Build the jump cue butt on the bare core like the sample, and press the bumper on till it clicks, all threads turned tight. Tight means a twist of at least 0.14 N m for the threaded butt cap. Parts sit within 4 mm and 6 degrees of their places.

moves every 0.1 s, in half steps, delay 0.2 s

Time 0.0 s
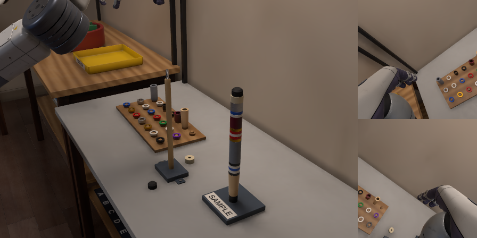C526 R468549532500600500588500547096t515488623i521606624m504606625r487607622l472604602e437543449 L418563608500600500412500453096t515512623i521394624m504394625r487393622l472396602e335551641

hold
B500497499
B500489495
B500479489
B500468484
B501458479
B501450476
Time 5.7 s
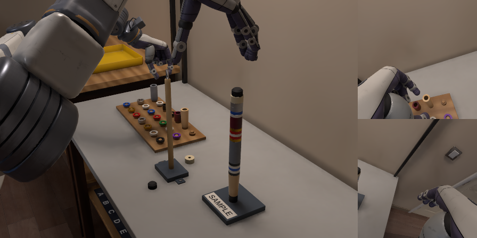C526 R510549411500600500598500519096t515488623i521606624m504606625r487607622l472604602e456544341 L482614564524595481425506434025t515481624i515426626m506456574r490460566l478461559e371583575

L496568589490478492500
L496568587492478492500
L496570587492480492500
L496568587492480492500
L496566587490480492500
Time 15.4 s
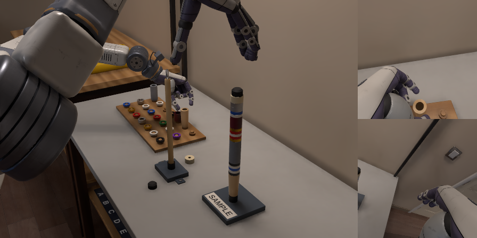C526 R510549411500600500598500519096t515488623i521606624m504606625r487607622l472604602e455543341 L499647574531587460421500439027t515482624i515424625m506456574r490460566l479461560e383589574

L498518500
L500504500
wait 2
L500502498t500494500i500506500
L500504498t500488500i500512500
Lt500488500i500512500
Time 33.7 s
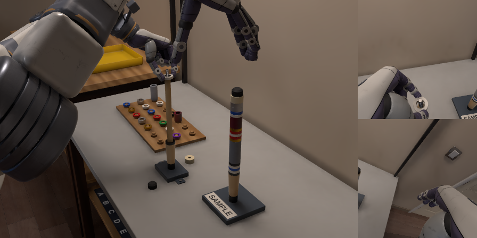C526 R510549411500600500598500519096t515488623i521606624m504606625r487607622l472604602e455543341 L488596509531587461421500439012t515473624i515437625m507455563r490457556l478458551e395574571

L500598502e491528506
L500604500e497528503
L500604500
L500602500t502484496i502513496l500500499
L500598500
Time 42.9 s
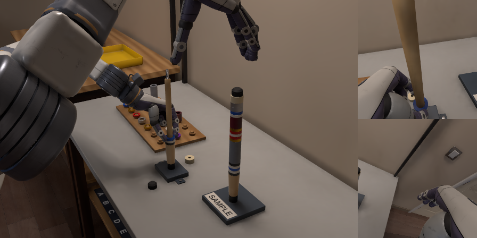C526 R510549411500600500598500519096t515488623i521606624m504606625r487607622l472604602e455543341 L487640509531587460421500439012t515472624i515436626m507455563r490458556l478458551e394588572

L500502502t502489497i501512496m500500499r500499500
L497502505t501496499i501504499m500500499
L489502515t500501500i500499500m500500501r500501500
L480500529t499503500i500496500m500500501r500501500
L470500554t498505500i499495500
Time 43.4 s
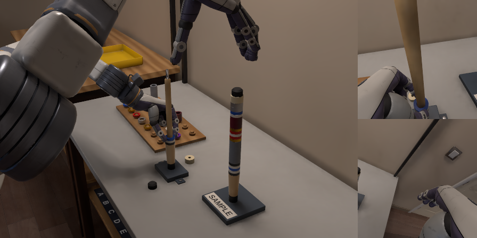C526 R510550411500600500598500519096t515488623i521606624m504606625r487607622l472604602e455543341 L487640510531587461421500439014t517474625i515435626m507455563r490458556l478458551e393588572

L466500576t499508500i500489500m500501505r500500503l501502502
L480512597i500492500m500500506r500501504l501502505
L499524607m499500506r500501507l500501504
L510532611m499500505l500501503
L512534612m500501504r500501503l500500502
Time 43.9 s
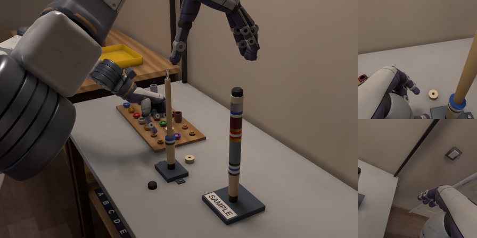C526 R509549411500600500598500519096t515488623i521606624m504606625r487607622l472604602e455543341 L481642531531587460421500439026t515481625i515425626m507455569r490460560l478460555e375588575

L512532612m500500502r500500502
L512534610m500500502r500500502l501500502
L510542602r500500502
L508554588r500500502l500500502e517500502
L507558556l500500502
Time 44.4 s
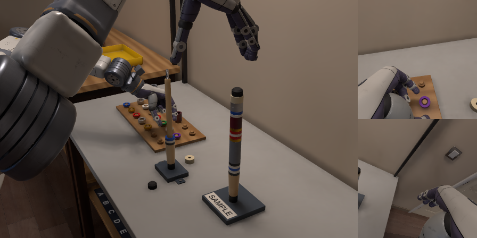C526 R509549411500600500598500519096t515488623i521606624m504606625r487607622l472604602e455543341 L484652559530587460421500439027t515482624i515424626m506456574r490460565l479461558e371589575

L504556528
L499538506
hold
L500500500
hold
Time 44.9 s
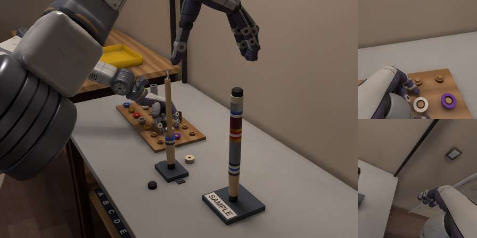C526 R510550411500600500598500519096t515488623i521606624m504606625r487607622l472604602e455543341 L485663567531587460421500439027t515482624i515424626m506456574r490460566l478461560e374589575

hold
L500502500t500488500i500513500
L500504500
Lt500488500i500514500
Lt500492500i500505500
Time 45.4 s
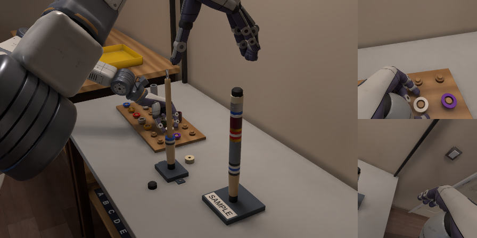C526 R510549411500600500598500519096t515488623i521606624m504606625r487607622l472604602e455543341 L485663567531587461421500439015t515474625i515433626m506456574r490460566l478461560e374590575

Lt501495499i501507498r500500499l501500499
L500496498t501490497i502513496m500500497r500500497l501500497
L501474496t502486495i503517494
L502446489m500500497r500500497
L501422471t502482495i503517495m500500497r500500497l501500498
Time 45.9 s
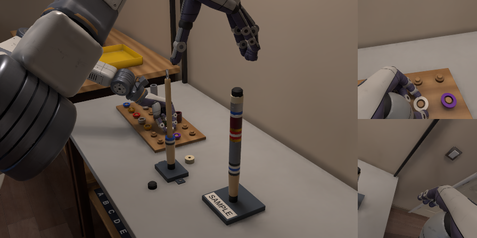C526 R510550412500600500598500519096t515488623i521606624m504606625r487607622l472604602e455543341 L485661567530587461421500439012t515473625i515436626m506456572r490460564l479461557e374589575

L501412452t501483495m500500497l501500498
L503406442m500500497r500500497l500500498
L502408440t502483496m500500497r500500497l500500498
L502410440
L502410440m500500497r500499497l500499498
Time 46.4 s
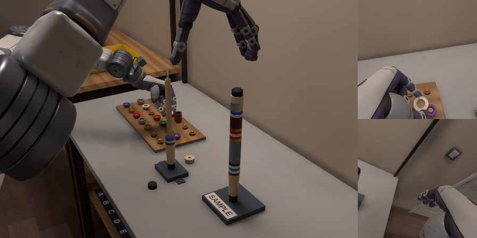C526 R510549411500600500598500519096t515488623i521606624m504606625r487607622l472604602e455543341 L485638555531587461421500438012t514473624i516436626m506456568r490460560l479461554e370586575

L504408439
L504408439m500500497l500499498
L502410440e526478498
L502410440m500499498r500499499l500499499e534470496
L504408437e542468494
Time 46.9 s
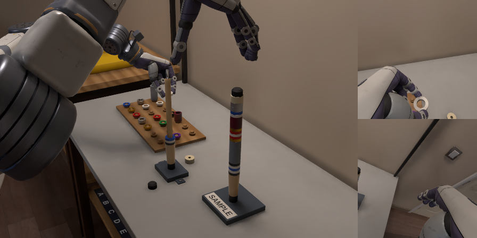C526 R510549411500600500598500519096t515488623i521606624m504606625r487607622l472604602e455543341 L486615539531587461421500438012t514473625i516436626m506456564r490460557l478459552e375583575

L504410439
L504408439t504483496r499498499
L502412438
L502426430
L503446425
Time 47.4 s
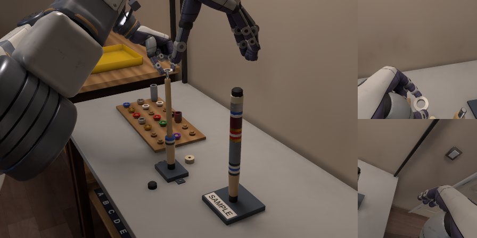C526 R510549411500600500598500519096t515488623i521606624m504606625r487607622l472604602e455543341 L487591523531587461421500438012t516473625i516436626m506455563r490457556l478459551e386574573

L503482436
L504510454
L501518477
hold
hold
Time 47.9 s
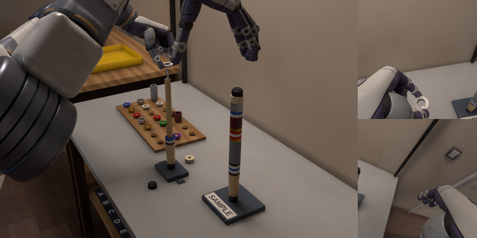C526 R510550411500600500598500519096t515488623i521606624m504606625r487607622l472604602e455543341 L487586509531587461421500438012t516473625i516436626m506455563r490457556l478459551e396569569

L500500500
hold
L500510500t501483495
L500530502
L499546502
L500550502e489512507
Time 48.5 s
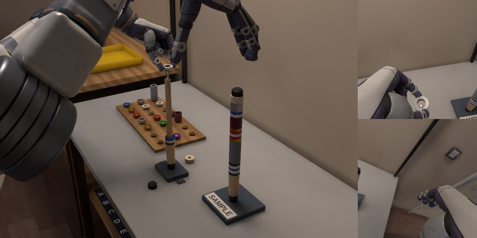C526 R510549411500600500598500519096t515488623i521606624m504606625r487607622l472604602e455543341 L487588509531587461421500439012t516473625i516436626m506455563r490457556l478459551e396571570

L500560500
L500580500
L500602500
L500608502
L500614502
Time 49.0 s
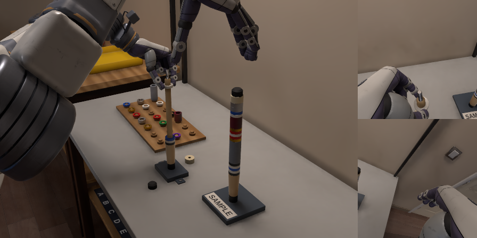C526 R509549411500600500598500519096t515488623i521606624m504606625r487607622l472604602e455543341 L487605509531587461421500439012t515473625i516436626m506455563r490457556l478459551e394577571

L500616500e500534502
L500604500e502528501
L500584500e504522501
L500554500e503518497
L500524500
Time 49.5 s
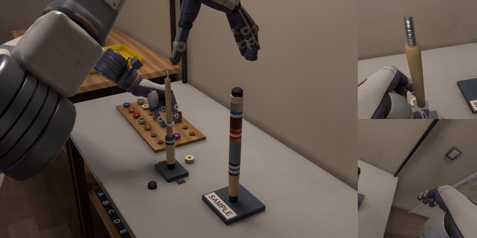C526 R510550411500600500598500519096t515488623i521606624m504606625r487607622l472604602e455543341 L487633509530587460421500439012t515473625i516436626m506455563r490457556l478459551e394585572

hold
hold
hold
L500502502t502485496i501515495
L497502505t501493498i500507498
L491502512t500501500i500499500
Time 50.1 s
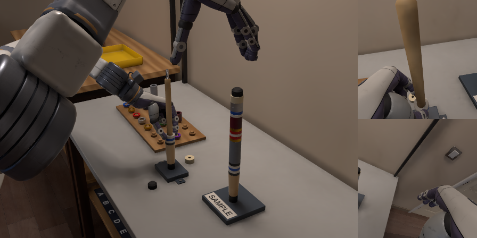C526 R510549411500600500598500519096t515488623i521606624m504606625r487607622l472604602e455543341 L487638509531587461421500439012t515473625i516436626m506455563r490457556l478459551e394586572

L482500527t499502500i501497500
L469498551t498504500i500495500
L466496572t499510500i500488500m500500502r500501502l500501502
L478504589t500507500i500490500m500501506r500502506l500501503
L495514600i500494499r500501505l501503504
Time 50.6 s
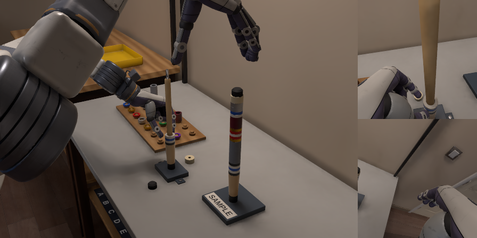C526 R510550411500600500598500519096t515488623i521606624m504606625r487607622l472604602e455543341 L483638517530587461421500439018t515476625i516433626m506455563r490457556l478459551e382586574

L505520608m500500506r500501503l501501505
L509522609m500500506r500500502
L509520609m500501505r500500502l500500503
L509522609r500500502
L509522609r500500502l500500502
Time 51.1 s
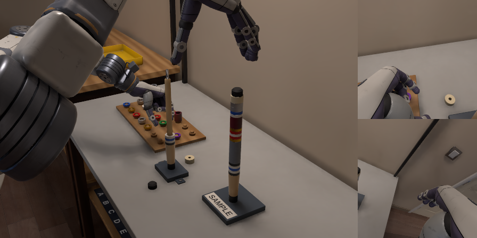C526 R510550411500600500598500519096t515488623i521606624m504606625r487607622l472604602e455543341 L482642544530587460421500439027t516482625i516425625m506456572r490459562l479461557e369587575

L509522609m500500501r500500502
L509520609r500500502
L509520607
L509520607r500501501l501500500e523500501
L508524603e529500501
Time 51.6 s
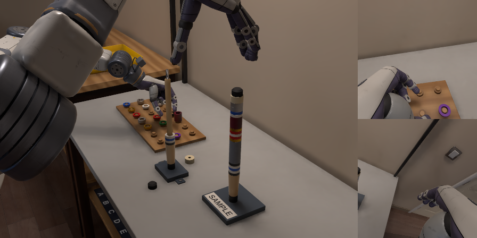C526 R510549411500600500598500519096t515488623i521606624m504606625r487607622l472604602e455543341 L484648572530587460421500439027t516482625i516425625m506457574r490459565l478461560e370588575

L508534597
L507548583
L505556554
L502554524
L500534508
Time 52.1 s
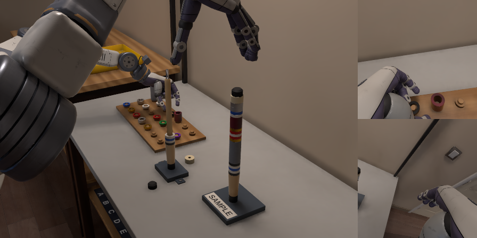C526 R510549411500600500598500519096t515488623i521606624m504606625r487607622l472604602e455543341 L486657597530587460421500439027t516482625i516425625m506457574r490460566l479461560e379591574

hold
hold
hold
L500502500t499487499i499511500
hold
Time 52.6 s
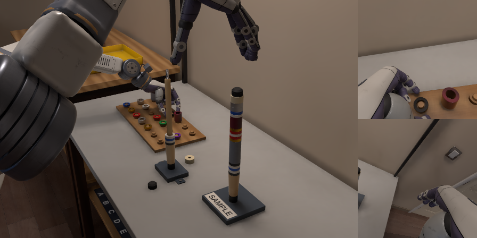C526 R510549411500600500598500519096t515488623i521606624m504606625r487607622l472604602e455543341 L486662598531587460421500439027t516482625i516425625m506457574r490460566l479461560e381593574

Lt500487499i500511500
Lt500490500i501511500
Lt501498499i501504499m500500499
L500496498t501492497i502509497m500500497r500500497l500500498
L501476494t502487495i503513495
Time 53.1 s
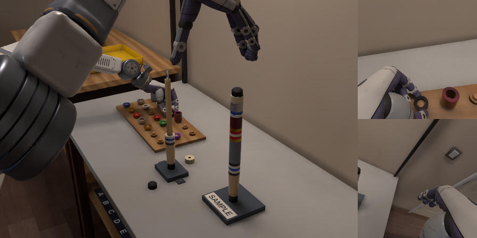C526 R509549411500600500598500519096t515488623i521606624m504606625r487607622l472604602e455543341 L486663598531587461421500439012t515472625i515434626m506457574r490460566l479461560e381593574

L501450487i502512496m500500497r500500497l501500497
L500430463t501485496i501513496m500500497r500500497
L499426436i501514496m500500497l501499498
L501426424t501486497m500500497r500500497l500500498
L502426419
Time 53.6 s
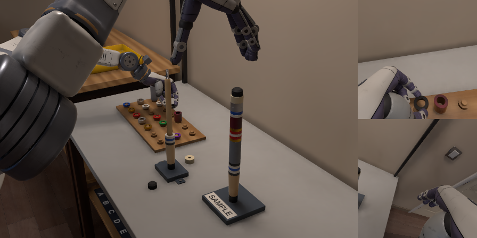C526 R510549411500600500598500519096t515488623i521606624m504606625r487607622l472604602e455543341 L486650591531587461421500439011t515472624i515435625m507456569r490460562l479461556e375588575

L502428419m500500497r500499497l500500498
L502428421
L502426419t502486496m500500497r500499498l500499498
L502426419
L502428419m500499498r500499498l500499498
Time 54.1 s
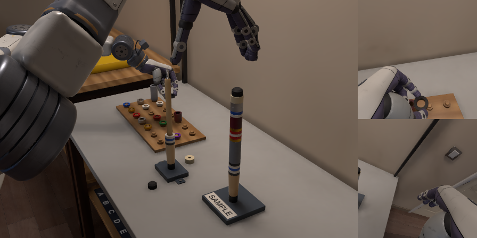C526 R510549411500600500598500519096t515488623i521606624m504606625r487607622l472604602e455543341 L487631570531587461421500438011t515472624i515435625m507456566r490459558l479460553e369585575

L502428421
L500428422e518482498
L502426419m500499499r499499499l500499499e524478498
L502426419e528474497
L502430421e536474496
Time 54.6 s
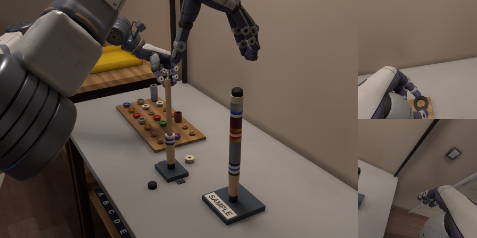C526 R510549412500600500598500519096t515488623i521606624m504606625r487607622l472604602e455543341 L487611549531587461421500438012t515471624i515435625m507455563r490458556l478459551e372582575

L502426419e542472494
L500426420
L500428420
L502432419
L503444415
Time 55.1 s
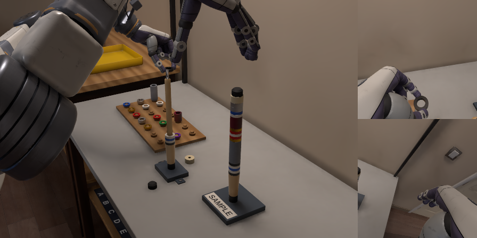C526 R510549411500600500598500519096t515488623i521606624m504606625r487607622l472604602e455543341 L487592529531587461421500438012t515471624i515435625m507455563r489458556l478458551e383574573

L503460415
L500490432
L499512453
L499516478
L501508494
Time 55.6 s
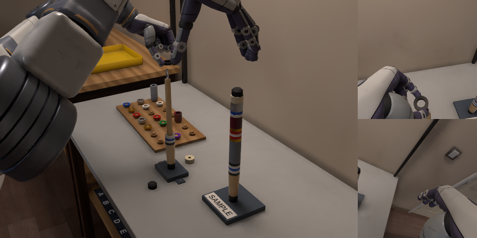C526 R510550411500600500598500519096t515488623i521606624m504606625r487607622l472604602e455543341 L487585510531587461421500438012t515471624i515435625m507455563r489458556l478458551e395568569

hold
hold
hold
L498520500
L498538500
L498548500e491512506
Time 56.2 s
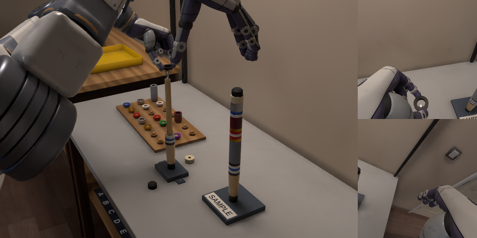C526 R510549411500600500598500519096t515488623i521606624m504606625r487607622l472604602e455543341 L487587509531587461421500439012t515471624i515435625m507455563r489458556l478458551e395568569

L500550500e491512506
L500568500e491518506
L500586500
L500602500
L500610502
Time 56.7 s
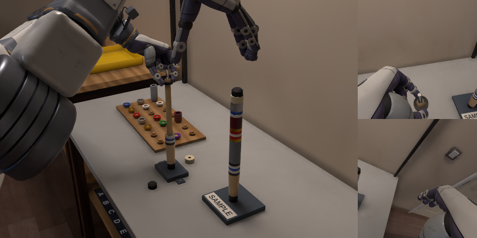C526 R509550411500600500598500519096t515488623i521606624m504606625r487607622l472604602e455543341 L487601509531587461421500439012t515471624i515435625m507455563r489458556l478458551e393573571

L500614502
L500608500
L500592500e504528501
L500568500e506516499
L500538500
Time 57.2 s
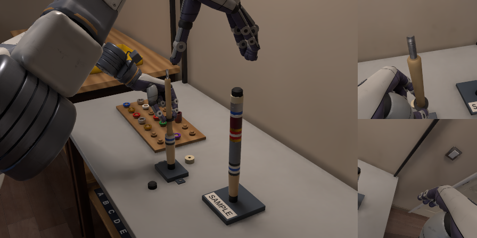C526 R510549411500600500598500519096t515488623i521606624m504606625r487607622l472604602e455543341 L487629509530587461421500439012t515472624i515435625m507455563r489458556l478458551e394583572

hold
hold
hold
L498502500t501489497i501510497r500499500
L497502503t500496499i500503499r500499500
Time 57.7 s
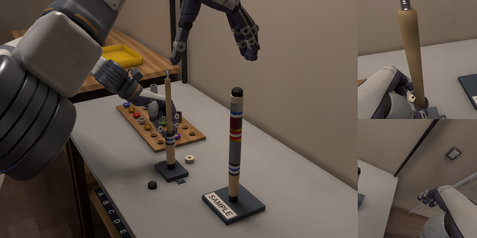C526 R510549411500600500598500519096t515488623i521606624m504606625r487607622l472604602e455543341 L487636509531587461421500439012t515472624i515435625m507455563r489458556l478458551e394584572

L491502512t500501500i500499500r500501500
L482500527t500503500i500497500r500501500
L468496549500496500500t499505500i500495500
L463494568500494500500t499509500i500492500m500501505r500501504l501502504
L467496586500492500500m500502507l500501503
